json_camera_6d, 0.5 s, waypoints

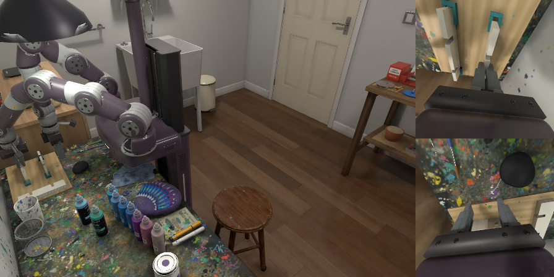R -666 65 1281, 1 83 55, 60 44 -67, 55. L -800 105 1212, -14 69 71, -80 34 -49, 8. Base. Camera 829, 0 -83 -56
{"right": {"position": [-0.666, 0.065, 1.281], "rotation": [0.801, -0.338, 0.494, 0.598, 0.438, -0.671], "gripper": 0.055}, "left": {"position": [-0.800, 0.105, 1.212], "rotation": [0.578, 0.637, -0.511, -0.804, 0.338, -0.489], "gripper": 0.008}, "base": [0.000, 0.000, 0.000]}

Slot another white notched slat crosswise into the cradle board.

{"right": {"position": [-0.666, 0.065, 1.281], "rotation": [0.802, -0.338, 0.494, 0.598, 0.438, -0.672], "gripper": 0.055}, "left": {"position": [-0.800, 0.109, 1.214], "rotation": [0.577, 0.637, -0.511, -0.804, 0.334, -0.491], "gripper": 0.000}, "base": [0.000, 0.000, 0.000]}
